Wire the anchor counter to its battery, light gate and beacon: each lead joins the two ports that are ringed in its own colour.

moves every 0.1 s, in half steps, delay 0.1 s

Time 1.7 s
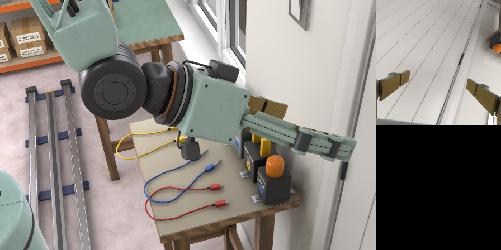C540 R543624390587547517465533588176e427474386

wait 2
R500504504498498501500
R496510512497496503500
R496514521495492504500
R493518529493490505500
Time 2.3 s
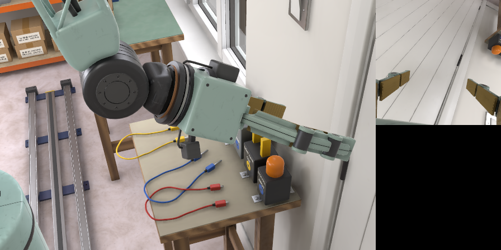C540 R543625392585549518462534586176e428475387

R491526536492488508500
R488532544490484508500
R486536549489480509500
R481540553485476511500
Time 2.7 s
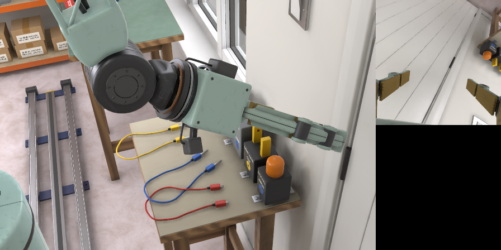C540 R540632401580555523451538578176e431475389

R476542557485474511500
R471548562484472513500
R468552563482470514500
R464554565479466513500
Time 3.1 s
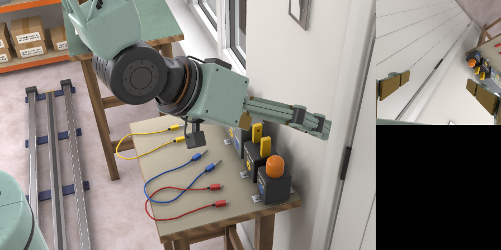C540 R535642415570565530434543561176e435477393

R460554564478464514500
R454556562476462514500
R451556559475460513500
R449556556475458513500
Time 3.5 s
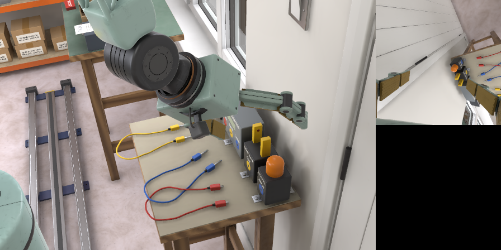C540 R525654428555576534417546532176e439479399

R448556552473458513500
R446554546472456511500
R447552539472454510500
R448550532472454510500
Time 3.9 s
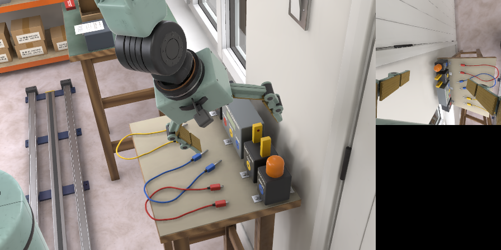C540 R514666438539587531410543493176e443481407

R449548528471454508500
R453544524470454506500
R456542520470454506500
R461538516470454506500
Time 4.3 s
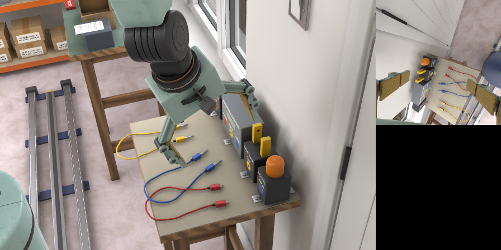C540 R504675443526594522418533453176e447483417

R466534512471454503500
R473530507472456501500
R477528507472456501500
R482524508474458500500
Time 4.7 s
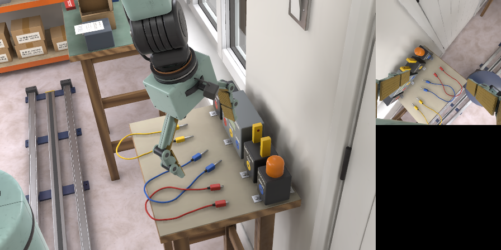C540 R498681445519598509440519422176e449486427

R488520507476460499500
R493514505476462499500
R498512505478464498500
R499510507480468498500
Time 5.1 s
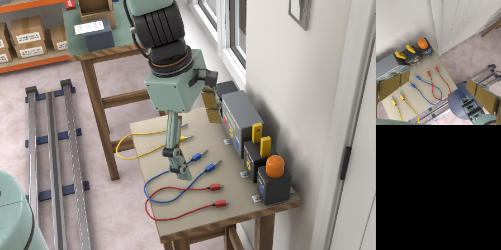C540 R497685447520598497466504406176e450489435

R503506507481470495500
R504502509483472496500
R506500508483474496500
R508500508486478497500
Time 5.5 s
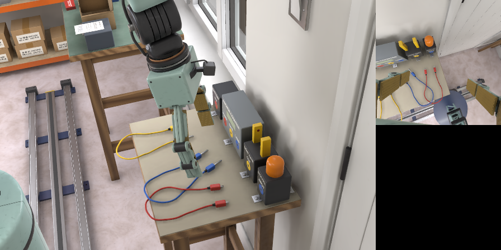C540 R497686448524596489487491401176e449491443

R506500510488482496500
R507500506490484498500
R505500507492486497500
R504500505495490498500
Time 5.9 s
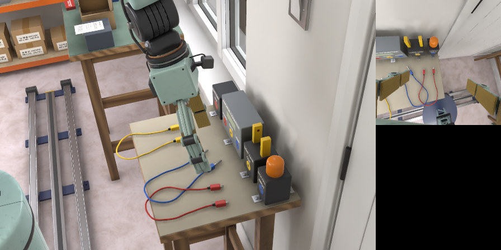C540 R499686450527595484500484401176e449492447

hold
R503498501499498498500
hold
R499500503500500500500
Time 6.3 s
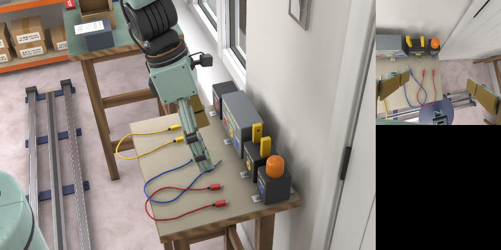C540 R499686450529594484502482402176e449492448

R500500500
hold
R500500500
R500502500e506500504
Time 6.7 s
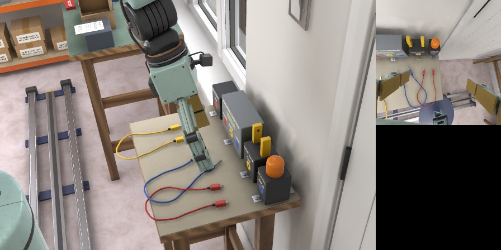C540 R499686450528595484502482402176e449492448

Re514498507
Re520494511
Re526494515
Re529494518
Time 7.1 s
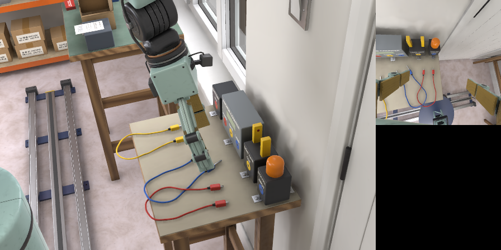C540 R499686450528595484502482402176e453491450

Re532494519
Re534494520
Re535494522
Re537494521
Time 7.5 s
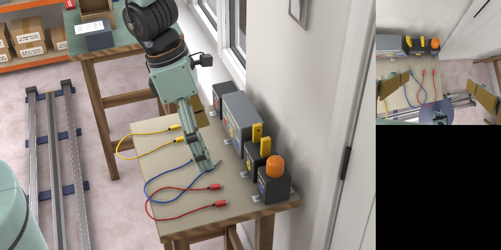C540 R499686450528595484502482402176e460489455

Re534494520
Re534496519
Re529496518
Re527496517
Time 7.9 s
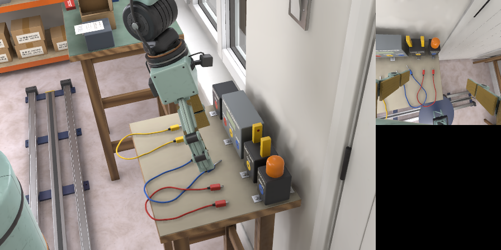C540 R499686450528595484502482402176e467489459

R500498500e522496512
Re517496510
hold
Re506498504
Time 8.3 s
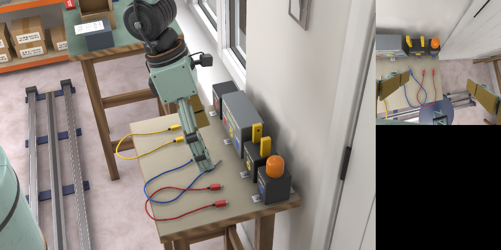C540 R499686450528595484502482402176e471488461

hold
hold
hold
R500498500
hold
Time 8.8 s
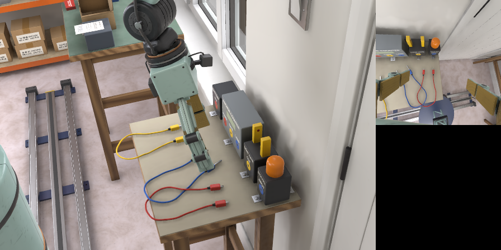C540 R499686450528595484502482402176e471488462

R499504503502500499475
R495516509504498498500
R490532517507496497460
R485548526510494498460
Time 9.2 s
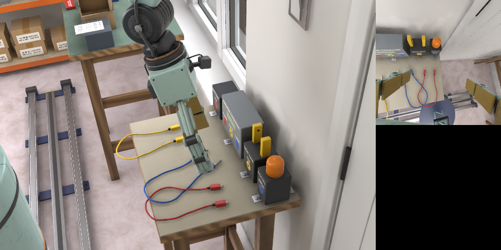C540 R498689452530595487503485401159e474491464

R483558531514492496460
R486572534516492496460
R487586536517492495460
R496590532516492496460
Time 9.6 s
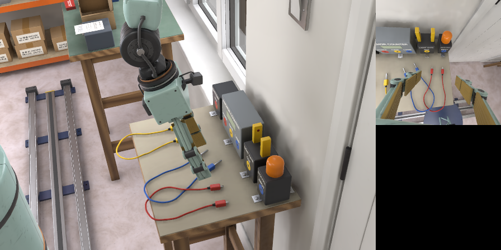C540 R495705459533594497508494401101e484509473

R505584522512494497460
R511564511508496499460
R512544504504498500464
R509522501
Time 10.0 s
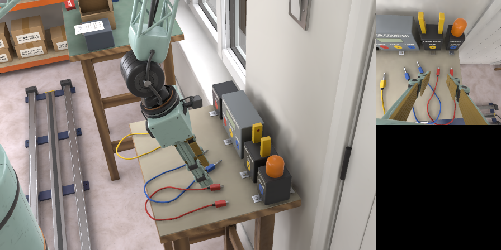C540 R496719462534594503511499401044e494526476

hold
hold
hold
hold
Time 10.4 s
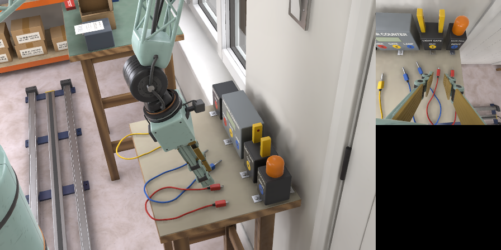C540 R497720462534594503511500401037e494527476

R509524501502498499489
R513544501502498499487
R516548502500498500500
R512534502
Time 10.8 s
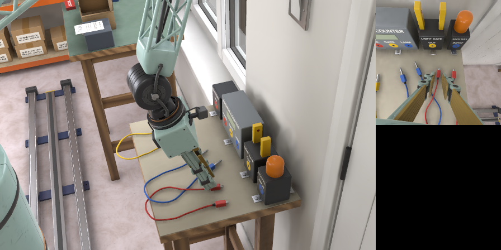C540 R499728463534594504512500401024e499535476

R506520500
R504510500
R501502502
hold
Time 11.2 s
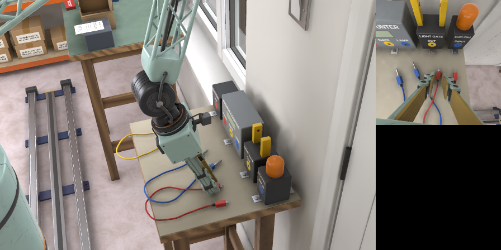C540 R500730463534594504512500401024e500538476

R500502500500500500476
hold
hold
hold
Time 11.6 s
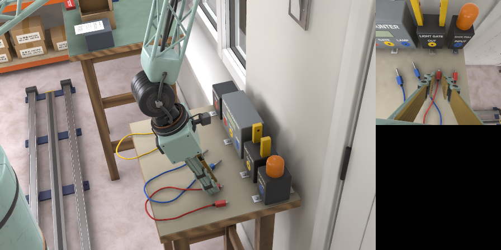C540 R500731463534594504512500401013e500538476

hold
hold
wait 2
R501472508
R499444520500498500500
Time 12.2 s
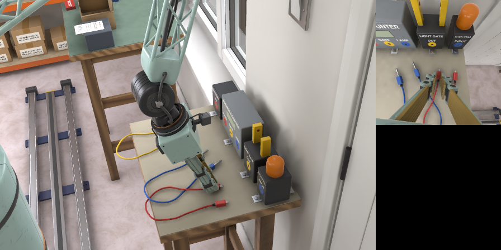C540 R500730463534594504512500401013e499536476

R493434546498496501500
R492446575500496500500
R490470597498496501500
R489488604500494500500
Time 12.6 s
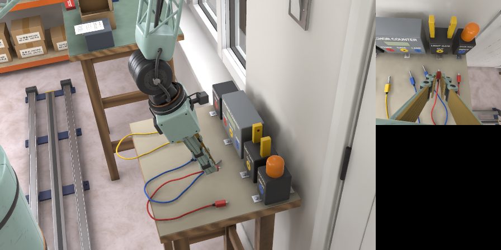C540 R499718475534594505515500401013e485521485

R491498610502494499500
R491500608502494499500
R490498606503494501500
R492500605504494500500
